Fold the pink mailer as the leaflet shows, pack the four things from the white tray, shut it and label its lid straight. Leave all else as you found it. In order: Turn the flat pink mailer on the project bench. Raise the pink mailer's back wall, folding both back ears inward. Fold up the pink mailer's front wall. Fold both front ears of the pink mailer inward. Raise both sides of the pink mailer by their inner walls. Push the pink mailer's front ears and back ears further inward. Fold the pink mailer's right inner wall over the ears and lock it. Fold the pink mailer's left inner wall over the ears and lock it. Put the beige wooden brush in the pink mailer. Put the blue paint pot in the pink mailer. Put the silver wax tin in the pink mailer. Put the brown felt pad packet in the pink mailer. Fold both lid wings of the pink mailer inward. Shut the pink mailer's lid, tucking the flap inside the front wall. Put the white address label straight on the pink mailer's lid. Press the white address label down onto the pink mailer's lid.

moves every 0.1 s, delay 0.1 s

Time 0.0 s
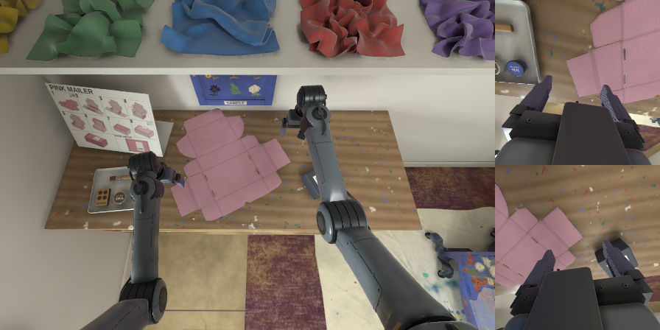C569 R548681350500600500600500500094e556627260 L423698303500600500600500500094e435649214

hold
R501500499 L501500499
R503500498 L503500498 B502502500
R505500497 L505500496 B504505500
R506500496 L506500496 B505507500
R508500494 L508500494 B506509500
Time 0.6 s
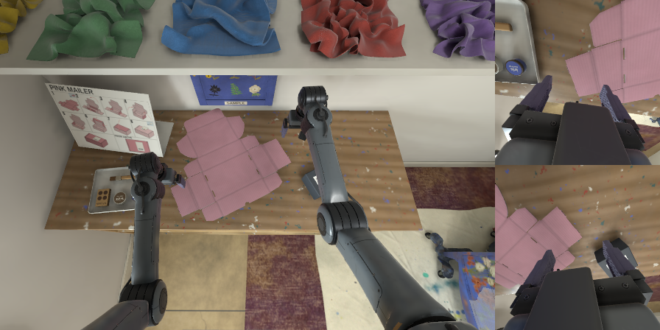C569 R549681349500600500600500500094e556629259 L424698302500600500600500500094e435650212

R511500492 L510500492 B507510500
R511500492 L511500492 B508511500
R511500492 L511500492 B508511500
R511501491 L511500492 B508511500
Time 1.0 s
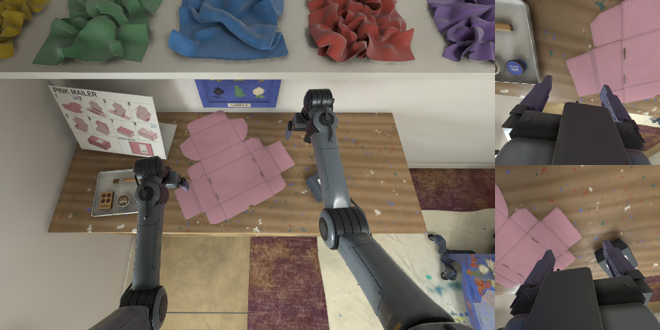C569 R554681346500600500600500500094e558632255 L429698298500600500600500500094e436650208

R511500492 L511500492 B508511500
R511500492 L511500493 B508511500
R509499494 L509500494 B507510500
R508500494 L507500494 B506508500
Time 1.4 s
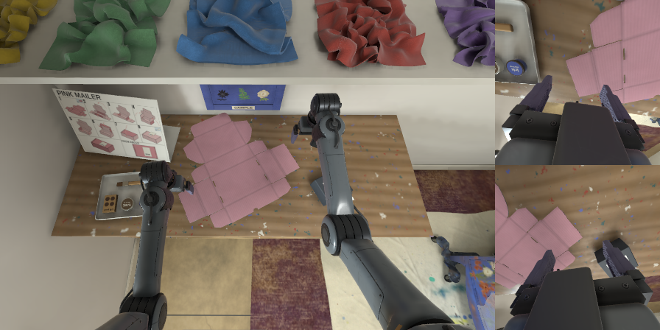C569 R558681342500600500600500500094e560634252 L434698295500600500600500500094e436650205

R506501495 L506500495 B504505500
R504500498 L505500497 B502503500
hold
hold
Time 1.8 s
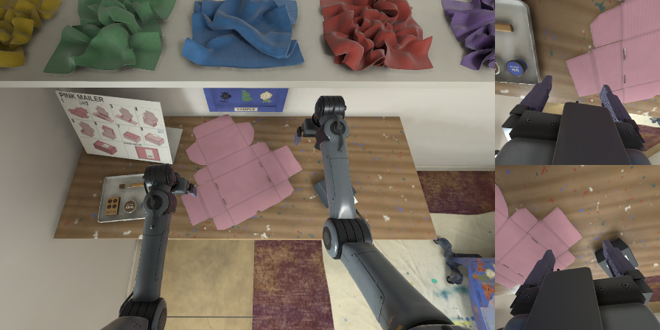C569 R561681341500600500600500500094e561635251 L436698293500600500600500500094e436650203

hold
R500500500
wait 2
R500501500 L500501500
Re500495500 Le501495500
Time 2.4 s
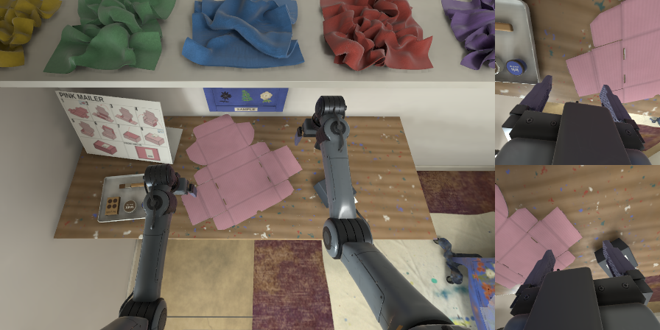C569 R561681341500600500600500500094e561635251 L436698293500600500600500500094e436650203

Re500490499 Le501489499
Re500486499 Le502486499
Re500486499 Le502485499
R500500500e500487499 L500500500e502487499
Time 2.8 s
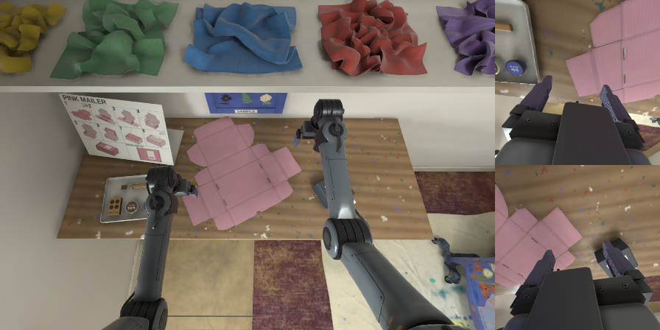C569 R561686341500600500600500500094e561635250 L436704293500600500600500500094e437650203

R500499500e500491499 L500499500e501490500
hold
hold
hold
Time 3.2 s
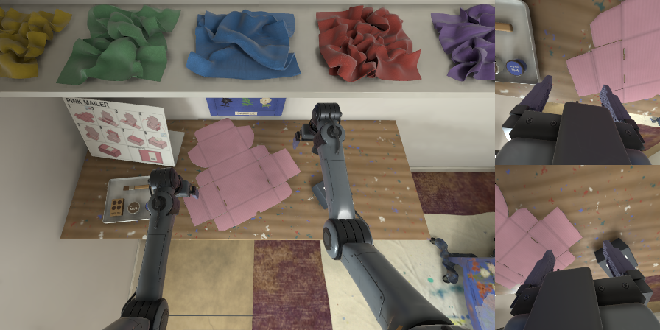C569 R561689341500600500600500500094e561635250 L436706293500600500600500500094e437650203

hold
R500500500
hold
B505507500
B513518500
B519526500
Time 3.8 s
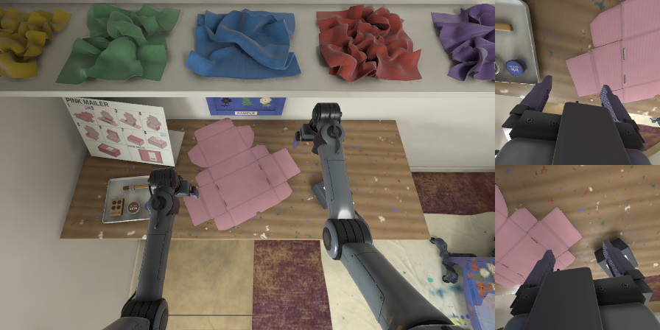C569 R561689340500600500600500500094e560635251 L436706293500600500600500500094e436650204

B519527501
B513519500
hold
hold
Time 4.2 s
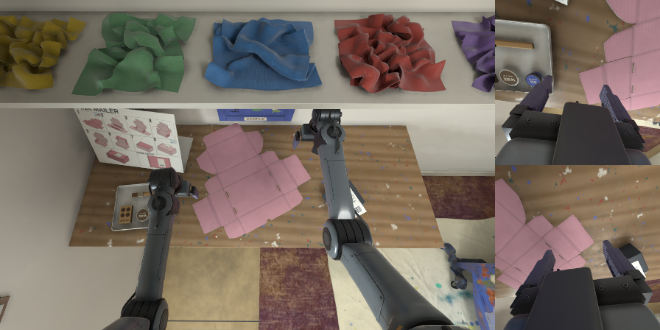C569 R560689341500600500600500500094e561635250 L435706294500600500600500500094e438650203

hold
hold
hold
hold
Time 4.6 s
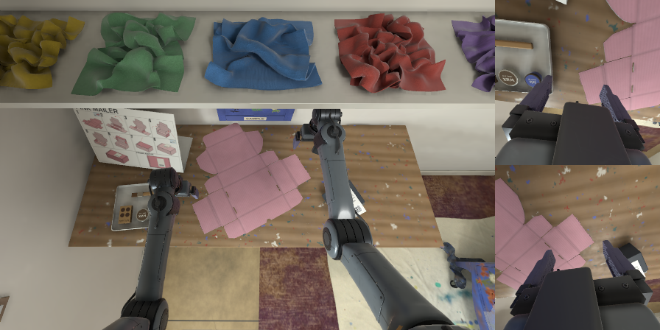C569 R561689341500600500600500500094e561635250 L436706293500600500600500500094e437650203

hold
L501500502
L503498506502500501500
L506496512504500501500
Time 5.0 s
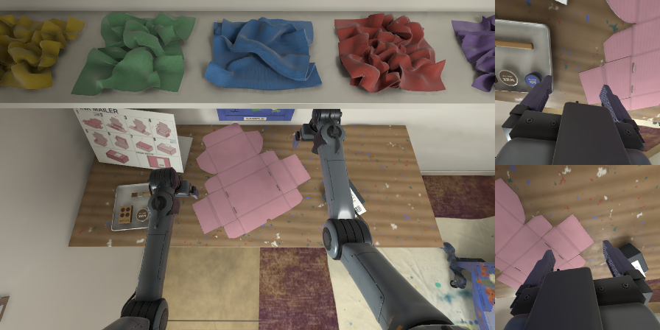C569 R561689341500600500600500500094e561635250 L436706294500600500600500500094e437650204

L510495519505500502500
L515493526507499502500
L518490531509499502500
L523488534511500501500
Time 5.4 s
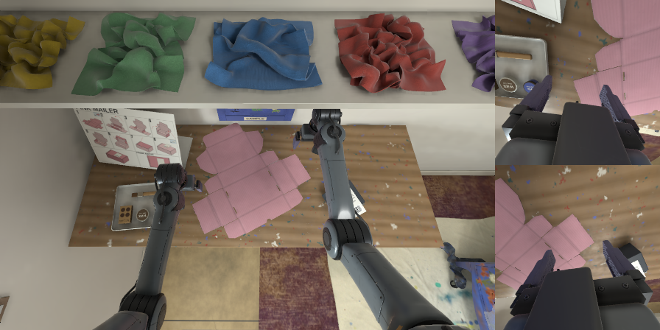C569 R561689341500600500600500500094e561635250 L440704302497600508600503501094e435650207

L528486537512500501500e492498519
L534485538513500500500e489496521
L537484537514500498500e489495523
L542484535514500496500e490494524
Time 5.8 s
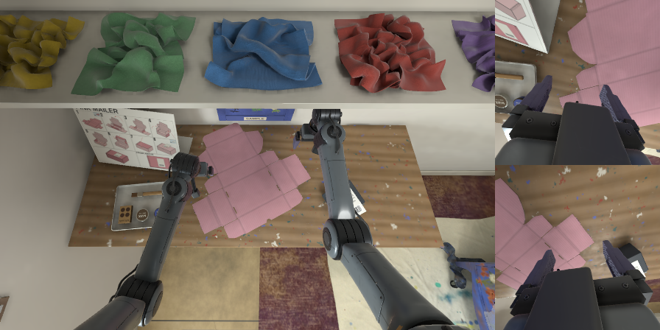C569 R561689341500600500600500500094e561635250 L454697320496596528600504502094e431648219

L545485531514501494500e489493526
L546487525512502492500e488491526
L546491518510502491500e487489527
L544496511507502490500e486488527
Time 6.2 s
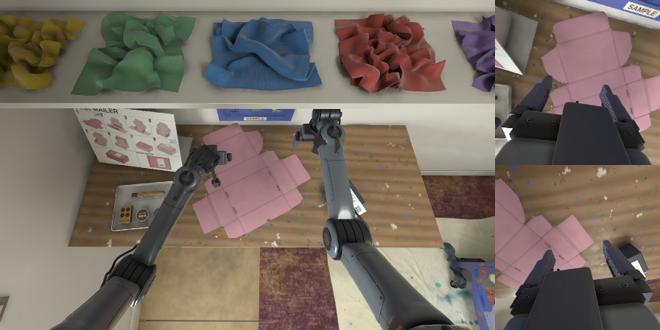C569 R561689341500600500600500500094e561635250 L474691332504589546600495500094e425644231

L540501503504503490500e486486527
L532506497500502490500e486485526
L523512491496501490500e485483526
L514518485493500491500e485482525
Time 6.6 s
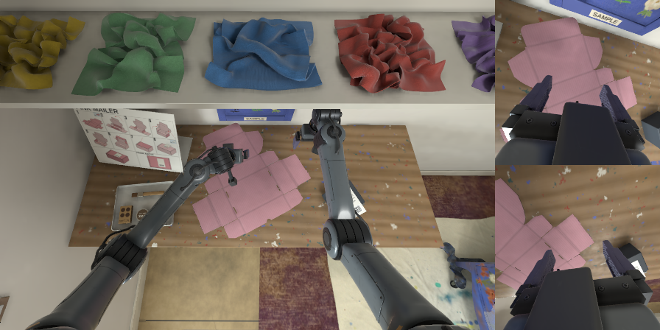C569 R561689341500600500600500500094e561635250 L490692333518585549598481498094e419637243

L504521481490499493500e485481523
L494524479488497495500e486481521
L484524479486494498500e486481520
L476523478485492500500e487481518
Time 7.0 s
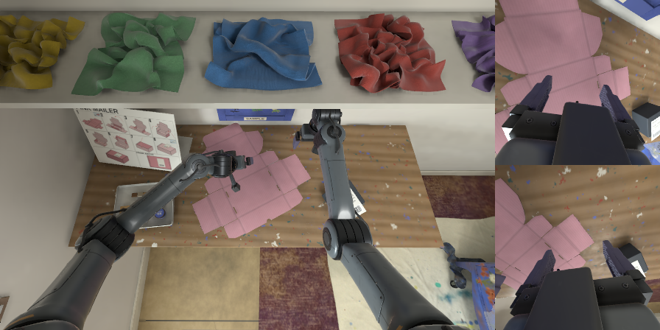C569 R561689341500600500600500500094e561635250 L490702325524590537596472505094e412629252

L470521479485491501500e488481516
L465519480485490502500e488481514
L463516482486490504500e490483512
L464512484488490505500e492485510
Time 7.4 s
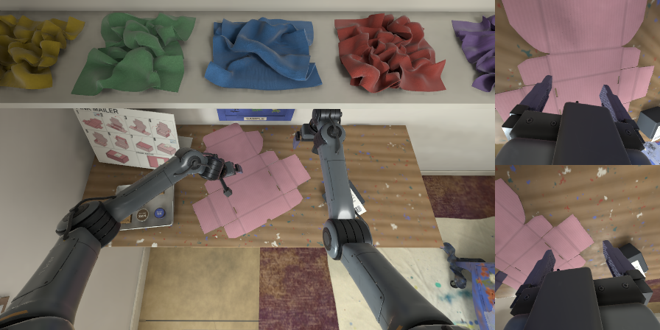C569 R561689341500600500600500500094e561635250 L476711316518596519594478525094e407621258

L467509486490490505500e492487508
L471506488491490504500e494489507
L475504491493492504500e495491505
L481502494495494503500e497493504
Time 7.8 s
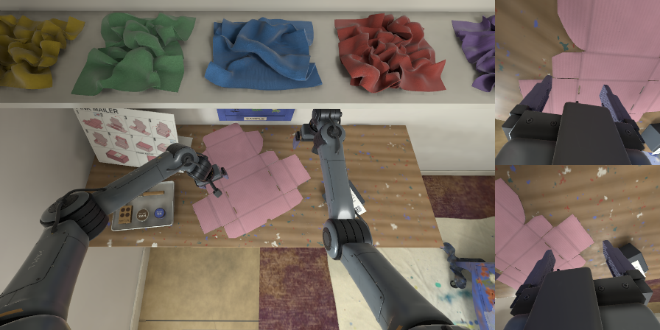C569 R561689341500600500600500500094e561635250 L462715310509599507590489541094e404616261

L488502495496496502500e498496502
L494501498
hold
L500500500
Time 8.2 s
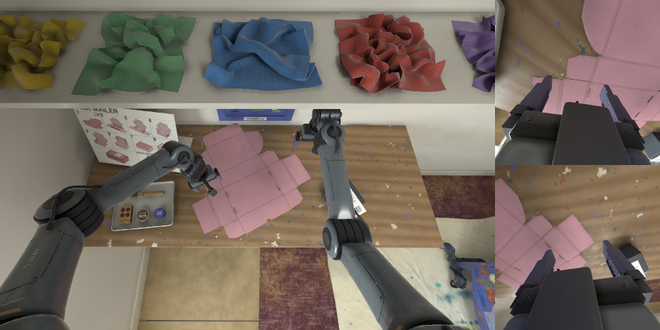C569 R561689341500600500600500500094e561635250 L458715309507600503589493546094e403615262

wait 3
R500498503501499499500
R499495508504498497500
R498492514507498495500
R496490519509497493500
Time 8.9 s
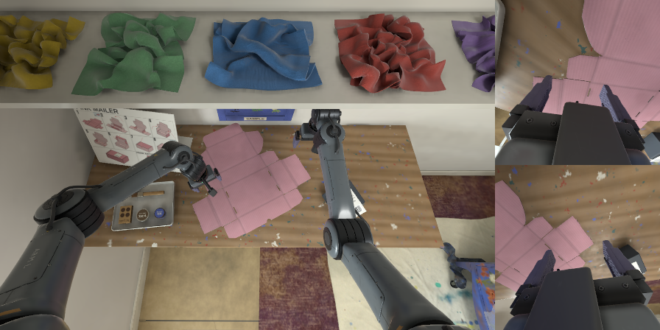C569 R560687343503600504600497502094e562635251 L458715309507600503589493546094e403615261

R493488523511495492500
R488485525514493491500e514496505
R482485525516491492500e517495505
R477486524516490494500e517494506
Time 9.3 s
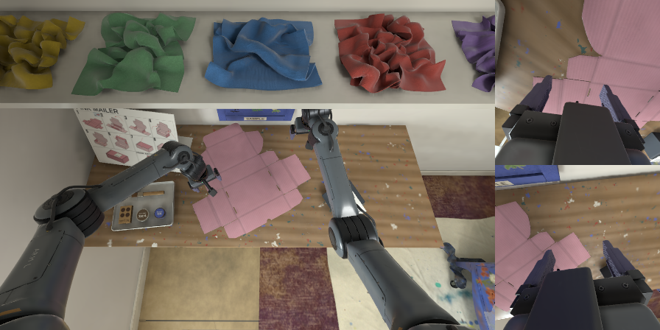C569 R556682354515596523598483508094e568633253 L458715309507600503589493546094e403615261

R469487522516488496500e517493507
R465490517516486498500e520492507
R463496510514485500500e522490507
R463504501510485502500e523488508
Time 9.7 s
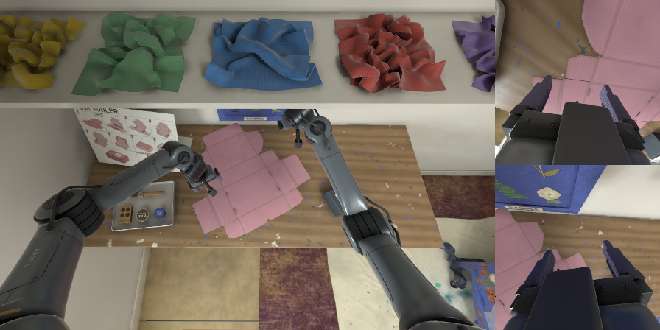C569 R544677362514588546595474519094e574630255 L458715309507600503589493546094e403615261

R465512490506484505500e524486508
R472521478501484506500e526484507
R482531467495486506500e526483506
R494538457489489505500e524484505
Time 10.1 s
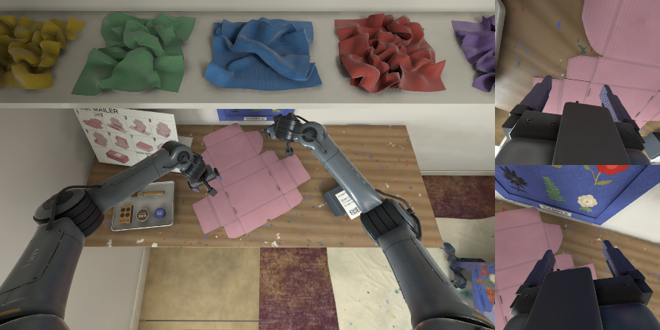C569 R528684356496583555588477541094e587623259 L458715309507600503589493546094e403615261

R506541449485492504500e524484504
R518541444482495503500e523484503
R527538441480498501500e521484502
R533533442479500499500e519485501
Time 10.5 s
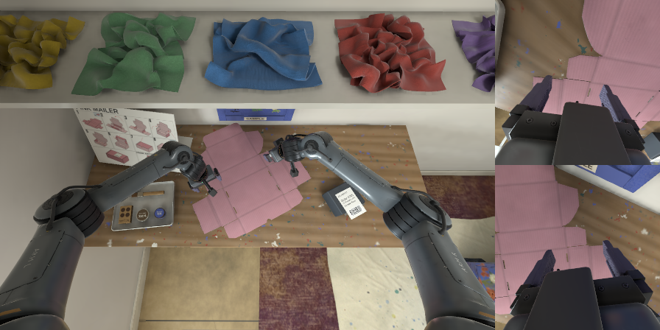C569 R533702333487593534584493553094e597616260 L458715309507600503589493546094e403615261

R535527446480503498500e516487500
R535521451482504497500e514489500
R531516458485504497500e512490499
R526510468488504497500e509492499
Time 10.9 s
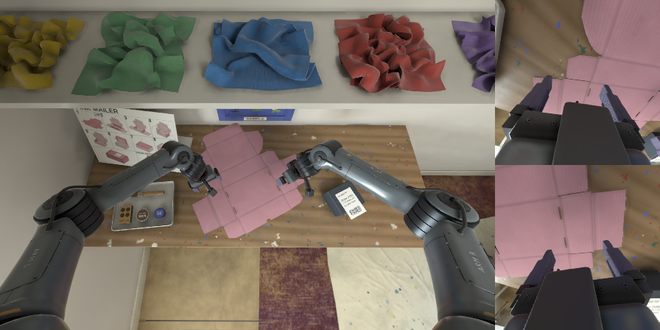C569 R548713310491599507587504550094e604611260 L458715309507600503589493546094e403615262

R518506477492503498500e505495500
R510503488495502498500
hold
R500500500500500500500
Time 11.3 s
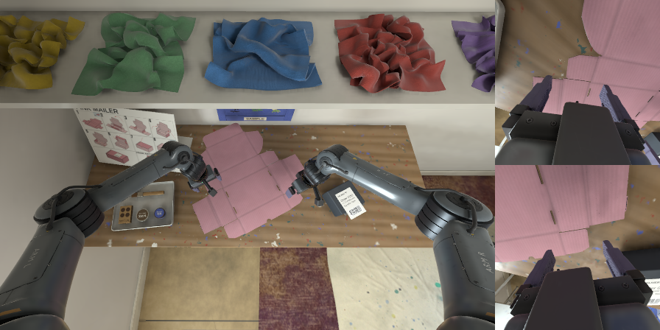C569 R555715301494600497589507546094e606609260 L458715309507600503589493546094e403615262

hold
hold
R500510501500500500476 L500510500500500500476
R500519500 L500519500
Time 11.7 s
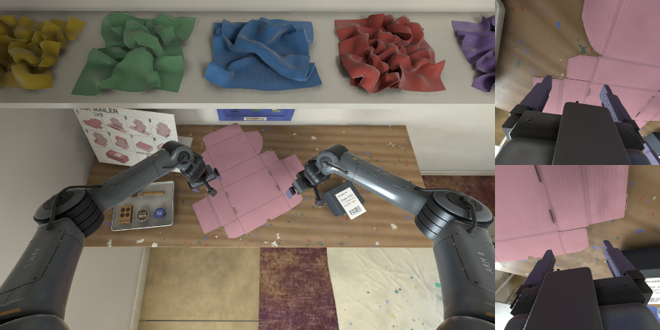C569 R555716301494600497589507546094e605610260 L458716309507600503589493546094e404616261

R499515499 L500515498
hold
R500500501
hold
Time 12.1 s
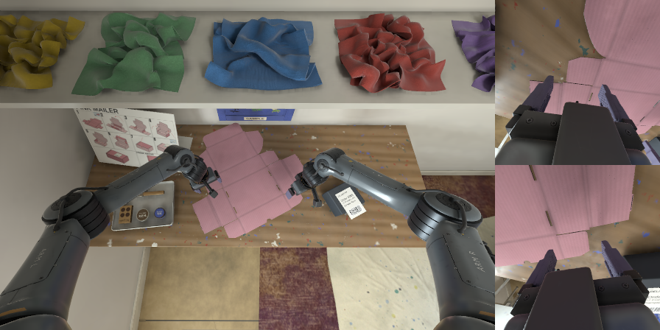C569 R554721301494600497589507546074e603612259 L458721309507600503589493546074e405617261

L500500500
hold
hold
hold
R499509500 L501510500
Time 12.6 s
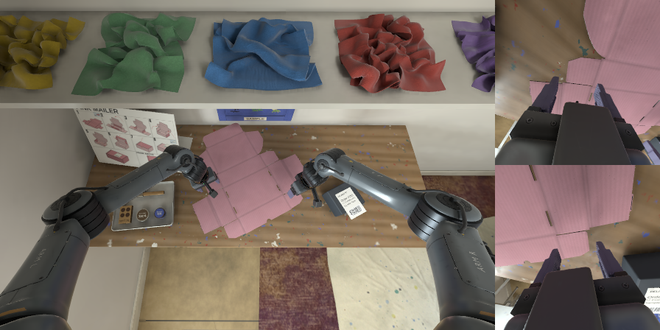C569 R554721301494600497589507546070e603612259 L458721309507600503589493546070e405617261

R498519500 L502519499
R497523499 L503523498
R498521500 L503521500
R498518500 L502518500
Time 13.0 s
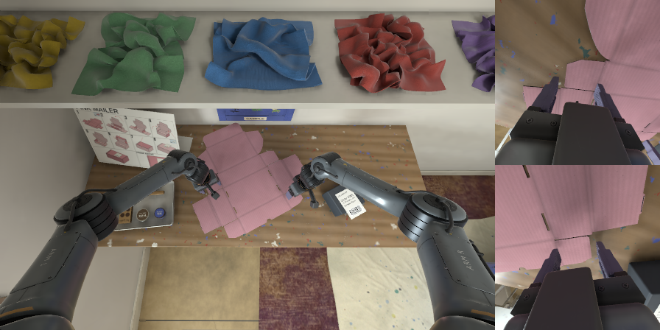C569 R553730301494600497589507546070e598616259 L459730309507600503589493546070e411621261

R498514500 L502514499
R494507501 L506507499
R491504501 L508504498
R490504495 L508504493
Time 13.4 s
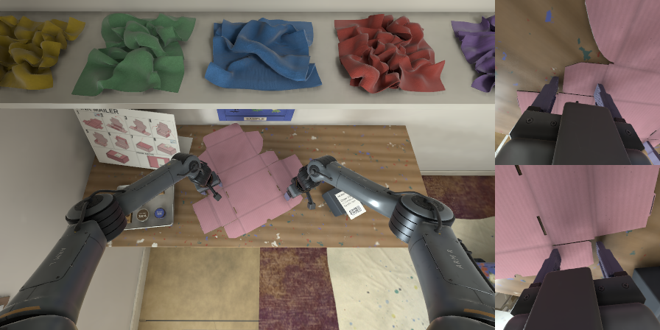C569 R553733301496600497589505545070e595618259 L459733308504600503589495546071e414622261

R489503486 L506503487501501498500e491502495
R489503473499501503500 L503504480500502498500e486501493
R491504464498504502500e515503488 L497504477500503498500e484501491
R493504460498506502500e515503486 L497504478499505498500
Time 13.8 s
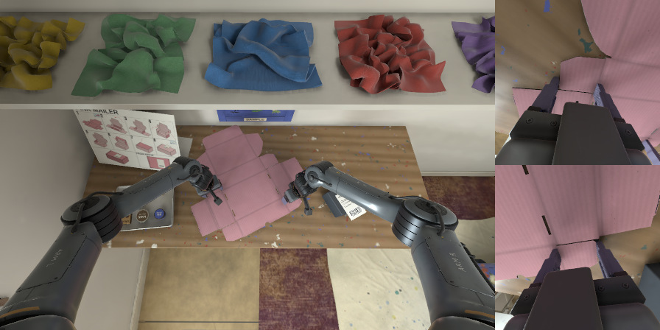C569 R549732294495600499590505543070e599619256 L460732304505600504591494542069e409622259

R493504458498507502500e515504483 L497504480498506498500
R493504457498508502500e514506482 L498504483499508499500
R492504458498510502500e512506482 L498504486499509499500
R491504458497511502500 L499504489499509499500
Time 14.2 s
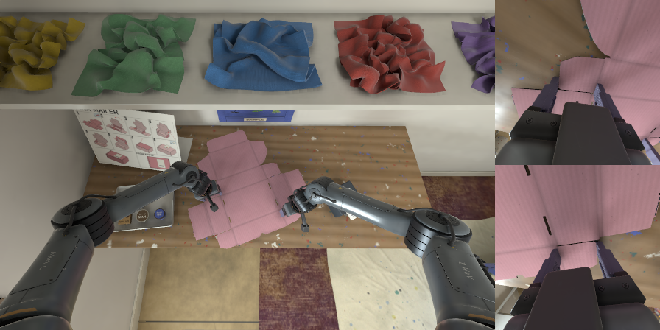C569 R547733279495600500595505532070e605621249 L460732300506600503595493531069e406621258

R490504458497511502500 L499505490499510500500
R489504459497512502500 L499505492499511500500
R488504459497513502500 L500504494499511499500
R487504460498513502500 L501504496499511499500
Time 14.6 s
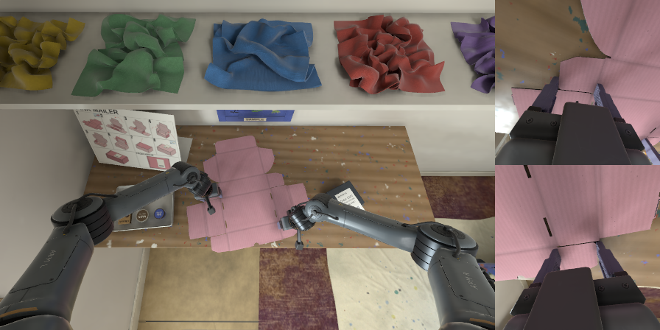C569 R543733265495600501599505516070e608624242 L460733298506600501599493515069e407621259

R487504463498513502500 L502504499500512499500
R489504467497511503500e502506488 L503504501500510499500
R491504473497508502500 L505504503501508498500
R495504481498505502500
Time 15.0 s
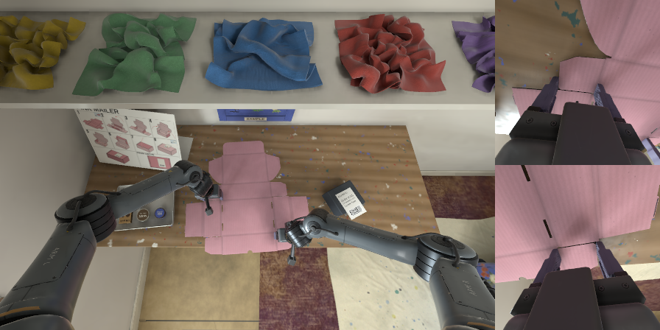C569 R539733255495600502600505503070e609626238 L461733297505600499600495504070e409620260

L505503505501503497500
hold
hold
hold
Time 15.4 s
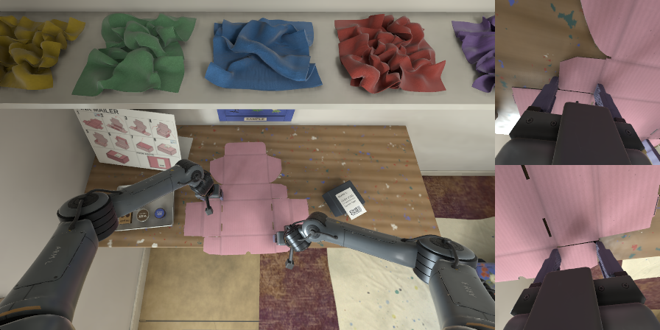C569 R538733253495600502600505501070e609626237 L461733297504600498600496502070e410620261

R505489489 L501501506
R510475490 L498498508
R510475519 L496494509
R503485545e495492520 L494489508
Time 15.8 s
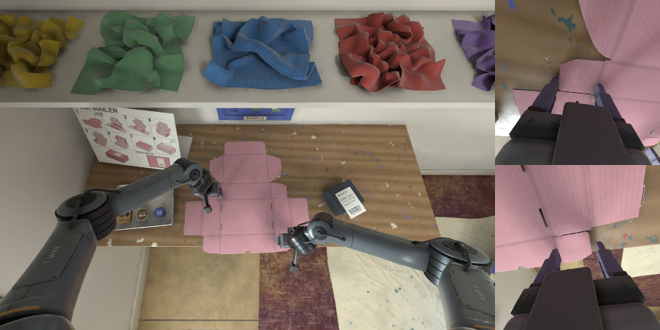C569 R541726251494600500600506500070e613624236 L460732299506600499600494501070e409619261

R498494555e485495527 L494485503501501499500
R499498556 L498484501
R500499556500500499500 L501486503
R501498557 L501489507500500501500
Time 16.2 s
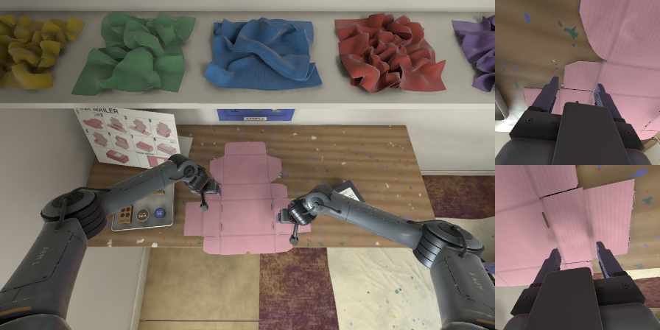C569 R541723278494600500600506500070e606621247 L459725301507600500600493500070e404616262

R500498557500500499500 L500493510
R501499554 L501496510
R500499545e476493523 L499498509500500501500
R500499534e481493519 L500499507
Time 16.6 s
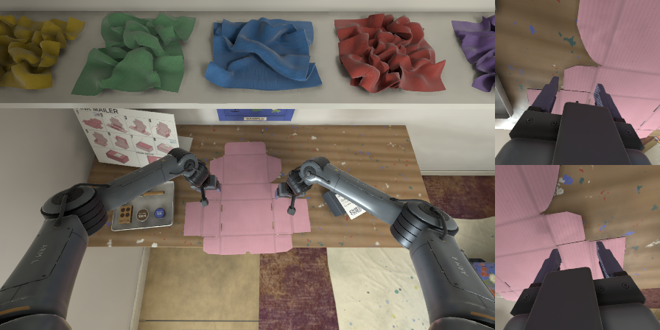C569 R541723301494600500600506500070e595619258 L459723305506600500600494500070e406615264

R500500519 L500500503
R500501505
hold
hold
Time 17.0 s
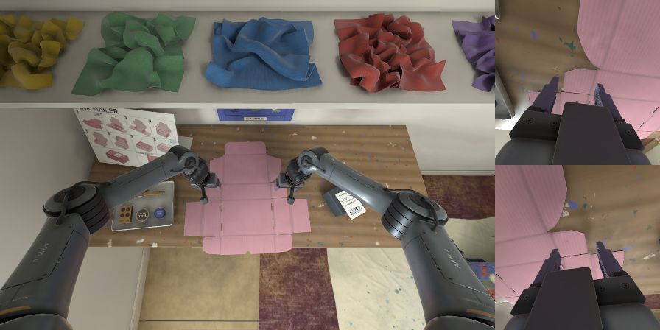C569 R541722306495600500600505500070e593618261 L459722306505600500600495500070e407615264

hold
R498508503500499500500 L500509499500499500500
R495516505500498500500 L499517499500498500500
R494519504500498500500 L498519499500498500500e509505500
R495518504 L498518500500498500500
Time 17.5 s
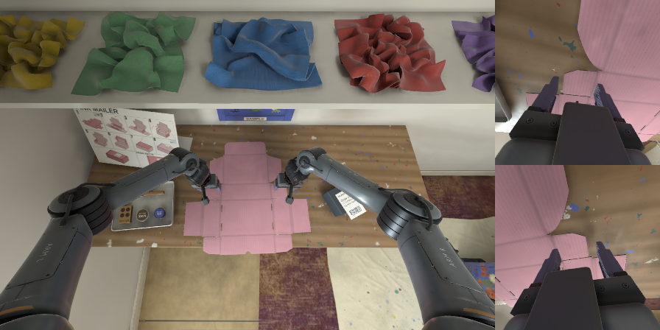C569 R540727307494600500600506502070e587620261 L458727306505600500600495502070e410617264

R497515503500499500500 L501515501
R498512501 L501512500
R499507500 L501507499
hold
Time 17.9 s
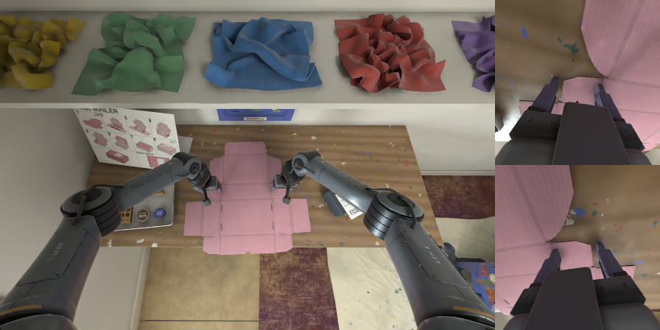C569 R539733308495600500600505503070e583622262 L458733306505600500600495503070e413619264

hold
R496502500 L504502499
R493501500 L507501500
R490501500 L509500500
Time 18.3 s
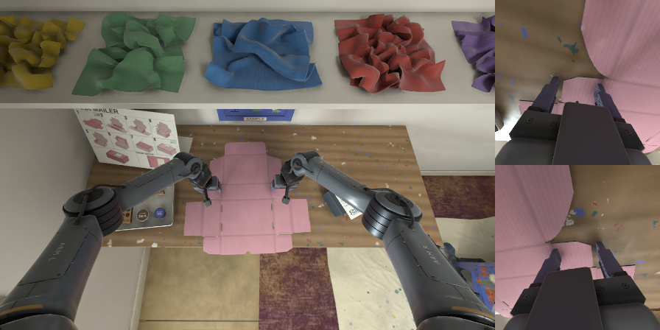C569 R539733308496600500600504503070e582622262 L458733306504600500600496503070e413619264

R490500500 L509499500
R493494499 L506494499
R495487499 L503488500
R493481501 L507481501
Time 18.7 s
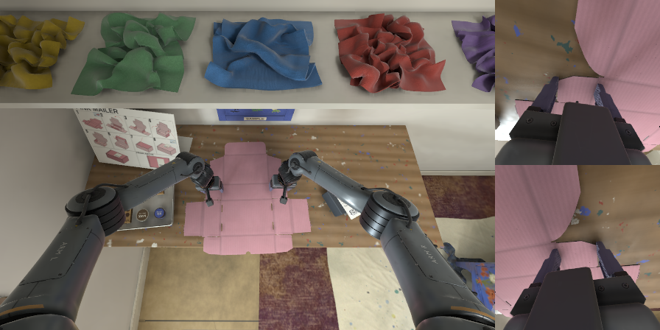C569 R536731308496600500600504503071e583621262 L461731306504600500600496503070e413618264

R490478501 L511477501
R485477500 L514477501
R485482499 L515482501
R498498500 L502498500
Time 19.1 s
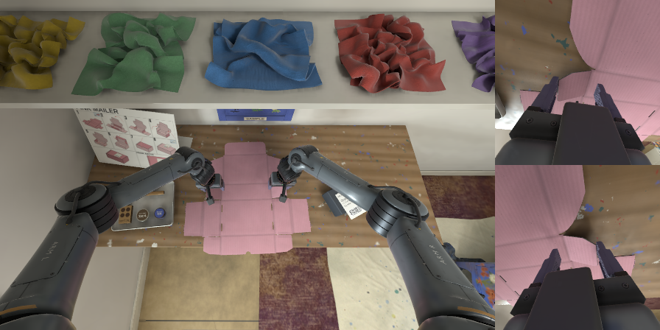C569 R533722308496600500600504503071e585619263 L464722306504600500600496503070e411615265

R512516500 L488516499
R514527499 L486528498e502506496
R509528499 L491528499
R502516501 L498515502
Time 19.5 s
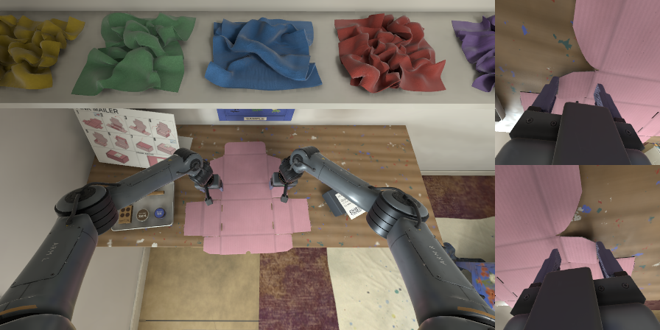C569 R537729308495600499600505503070e583622262 L460729306505600500600495503070e413618264

R497501500 L503501501
R493489500 L506489501
R492482500e506493505 L508482500
R489480500 L511480500
